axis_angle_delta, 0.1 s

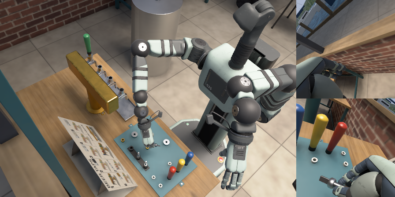R 466 -25 96, -25 17 -95, 57 83 -1, 0, tips 13 31 105, 13 48 106, 6 37 57, -8 35 51. L 498 302 542, 1 0 -100, -66 -75 -1, 81, tips 13 10 103, 18 -89 104, 3 -89 105, -11 -90 102. Base. Camera 862 337 1237, -39 -43 -81, -80 60 7

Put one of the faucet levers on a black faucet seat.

right position: 0.9 -0.8 0.7; rotation: -0.47 -0.76 0.45 7.7; thumb: 0.1 0.6 -0.2; index: 0.1 -0.6 -0.1; middle: 0.0 0.0 0.0; ring: 0.0 0.0 0.0
left position: 0.0 0.0 0.0
base: 0.0 0.0 0.0
